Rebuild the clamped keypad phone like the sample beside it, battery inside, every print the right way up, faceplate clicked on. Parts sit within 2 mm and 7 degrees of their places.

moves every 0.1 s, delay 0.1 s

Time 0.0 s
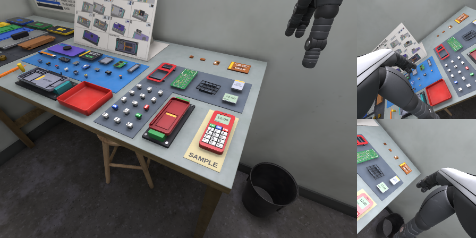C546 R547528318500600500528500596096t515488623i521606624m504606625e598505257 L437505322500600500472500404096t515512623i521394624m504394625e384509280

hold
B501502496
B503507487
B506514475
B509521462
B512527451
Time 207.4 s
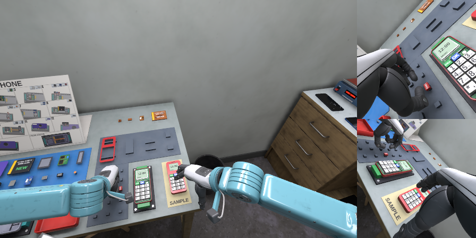C545 R508637307483598493437494577096t515488623i521606624m504606625e597588258 L446650315500600501519501402006t518468607i518437608m507456574e383582270

L501505501
L501507502
L501507502
L501507501
L501508501
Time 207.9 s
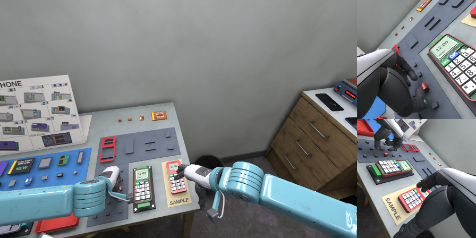C545 R508637307483598493437494577096t515488623i521606624m504606625e597588258 L446653316500600501519501402009t518470607i518436608m507456574e384583270

L501508501
L500507500
L500505500
hold
hold
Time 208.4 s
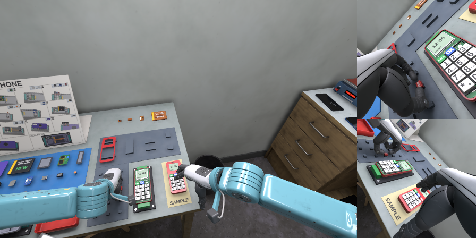C545 R508637307483598493437494577096t515488623i521606624m504606625e597588258 L447657316500600501519501402009t518470607i518436608m507456574e385585269

L500500500
hold
Lt500498500i500502500
Lt500495500i500505500
hold
Li501505500
Lt500498500i501505500
Lt500501499i500501499
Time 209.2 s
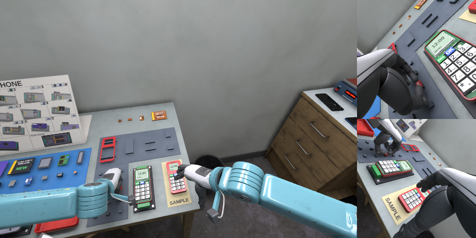C545 R508637307483598493437494577096t515488623i521606624m504606625e597588258 L447656316500600501519501402002t517466607i518441609m507456574e385585269

Lt500499497i500503497m500500498
Lt501496497i501504497m500500497
Lm500500497
L500497500t501494498i501505498m500500497
L501493500m500500497
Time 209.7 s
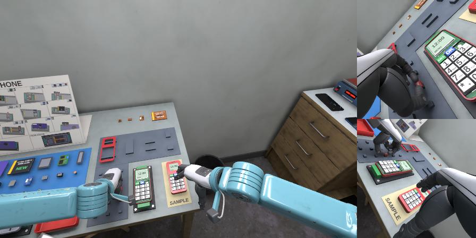C545 R508637307483598493437494577096t515488623i521606624m504606625e597588258 L447656316500600501519501402003t518467606i519442607m507456571e385585269

L502490501500504500500i500506498m500500497
L503489501499510500500t500494497m500500497
L505489501499515501500
L506489502499517501500i501506497m500500497
L508490502498518501500
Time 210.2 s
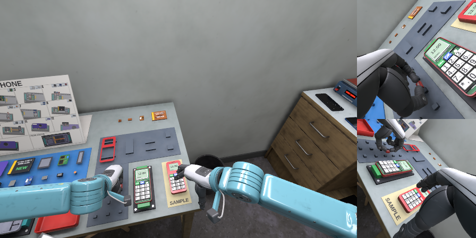C545 R508637307483598493437494577096t515488623i521606624m504606625e597588258 L448651316499600500504500400003t518467607i518442608m507456566e383581271

L509492502498518502500m500500497
L510493502499518502500
L511494502499518501500
L511495502499519501500m500499499
L511496503499519502500
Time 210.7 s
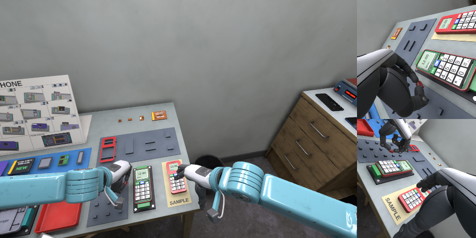C545 R508637307483598493437494577096t515488623i521606624m504606625e597588258 L453647317496600499471497404003t518467607i518442608m507456563e381576274

L512496502499518502500e502494511
L512497502499518502500
L512498502499518502500
L512499502499518502500
L513499503499518502500
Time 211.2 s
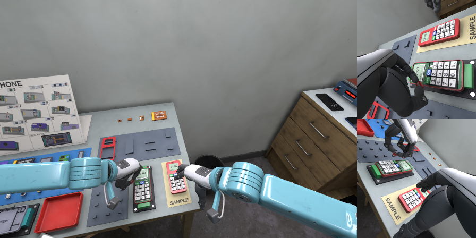C545 R507639305483598493437494577096t515488623i521606624m504606625e595590256 L458647316491600499441494420003t518467607i518442608m507455563e381575277

L513500503500518502500
L513500502500519502500
L512501501500519502500
L512502502500518502500
L511503502500518502500
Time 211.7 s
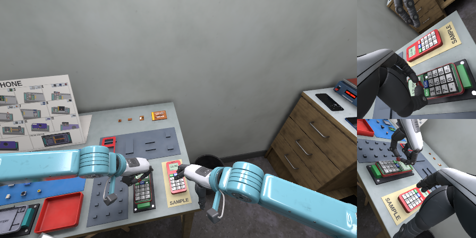C545 R507639305483598493437494577096t515488623i521606624m504606625e595590256 L465647318487599503418491444003t518467607i518442608m507455563e384575282

L512504502500518502500
L510505502501518502500
L508506501501517501500
L504507500500515501500
L502505500500509501500
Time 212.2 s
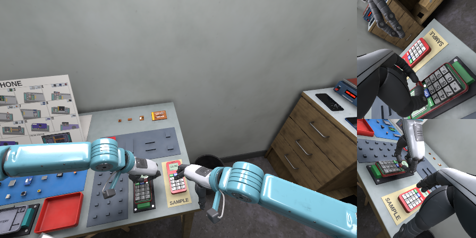C545 R507639305483598493437494577096t515488623i521606624m504606625e595590256 L470650319486599508405489472003t518467607i518442608m507455563e388576287

hold
hold
hold
L500502500500501500500
L500505500500502500500
L500505500
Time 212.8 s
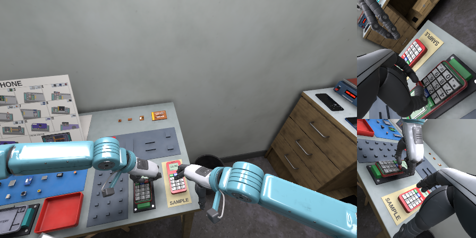C545 R507639305483598493437494577096t515488623i521606624m504606625e595590256 L470651319486599509403488479003t518467607i518442608m507455563e390576288

L500504500
L500502499499500501500
L501501499
L501500500500500500500
L500501500
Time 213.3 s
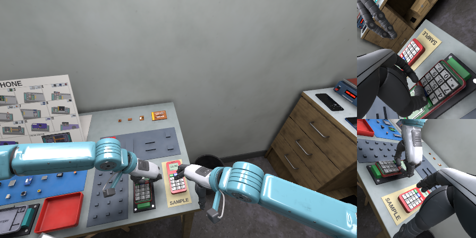C545 R507639305483598493437494577096t515488623i521606624m504606625e595590256 L470653318485599508403487479003t518467607i518442608m507455563e390577289

hold
hold
hold
Lt500497498i501503498
Lt500500501i500501500
Lt500501500i500499500
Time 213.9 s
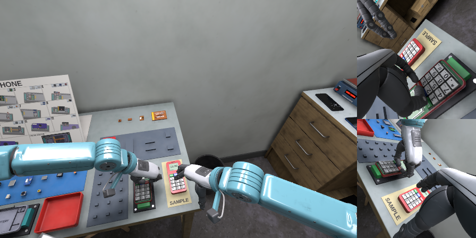C545 R507639305483598493437494577096t515488623i521606624m504606625e595590256 L470653318485599509403487479003t518467607i518442608m507455563e390577289

Lt500502500i500498500
Lt500503500i499496500m500500501
Lt500501500i499496500m500501505
Lm500502507
Lm500502507
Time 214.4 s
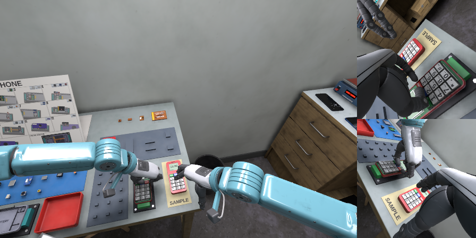C545 R507639305483598493437494577096t515488623i521606624m504606625e595590256 L470653318485599509403487479007t518469607i518438608m507456566e390577289

L500498500m499500506
L499495501m499499504
L495490505m500500502
L488486510499500499500m500500502
L479484517499500498500
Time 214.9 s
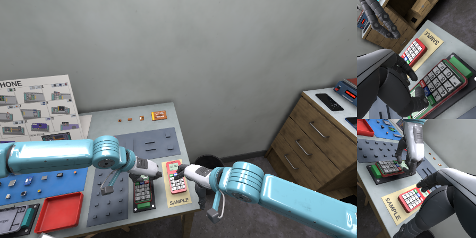C545 R507639305483598493437494577096t515488623i521606624m504606625e595590256 L468649320486599508403488480007t518469607i518437608m506457573e388574289

L470486525499500497500m500499501
L465490529498500497500
L463494531498500496500
L463497532499500496500
L462499531499501497500
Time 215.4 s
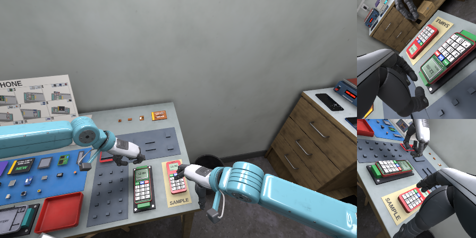C545 R507639305483598493437494577096t515488623i521606624m504606625e595590256 L452645333491599506402493480007t518469607i518437608m506456574e383566287

L463501530498501497500
L463502530498500497500
L464503531499500497500
L463505531499501497500e511507510
L466506528499501497500
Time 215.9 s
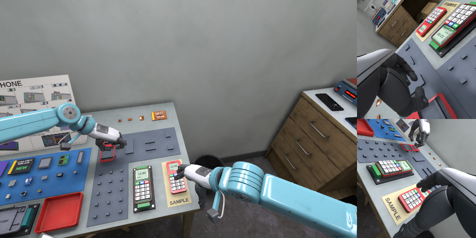C545 R507639305483598493437494577096t515488623i521606624m504606625e595590256 L433645350497600503402498480007t518469607i518437608m506456574e383566287

L471506524499500498500
L479506518499500498500
L487506511499500498500
L494505505
hold
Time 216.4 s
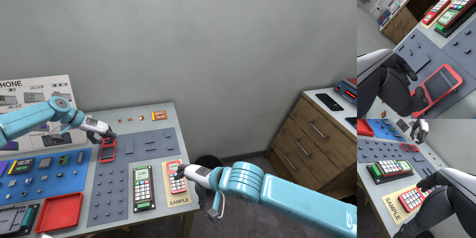C545 R507639305483598493437494577096t515488623i521606624m504606625e595590256 L421649359502600501402502481007t518469607i518437608m506456574e391571294

L500500500500500500500
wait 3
Lt500503504i499496505m500500504
Lt500514514i498483515m499495523
Lt501526517i499469516m497472544
Lt500536511i504468509m497448543
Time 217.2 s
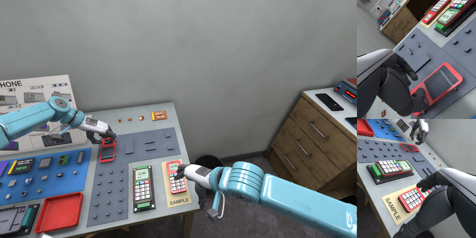C545 R507639305483598493437494577096t515488623i521606624m504606625e595590256 L421649359502600501402502481022t518478617i516425620m506455590e392572294

Lt499529503i505476501m498449526
Lt497517499i505488499m501464507
Li502495499m501483500
Lm501492499
hold
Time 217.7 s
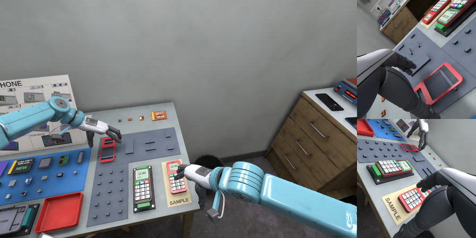C545 R507639305483598493437494577096t515488623i521606624m504606625e595590256 L421649359502600501402502481096t516511623i521394624m504397626e392572294

L500501500t500491501i500505501m500506500
L500504500t500485501i500511501m500512500
L501506500i500512501m500512500
L501506500t500495500i500506500m500505500
L501506501t499498500i500504500m500505500
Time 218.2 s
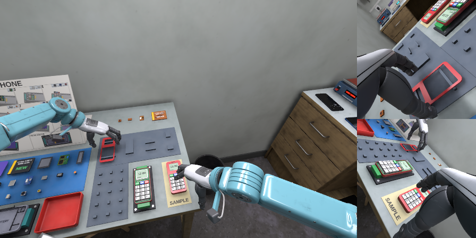C545 R507639305483598493437494577096t515488623i521606624m504606625e595590256 L421650359502600501402502481079t516499624i521405626m504405625e393573294

L501506501t500496500i500501500m500501500
L501506500t500491500i500503500m500502500
L500506500t500499500i501500500
L500506500t500503500i500502500m500502500
L500506500
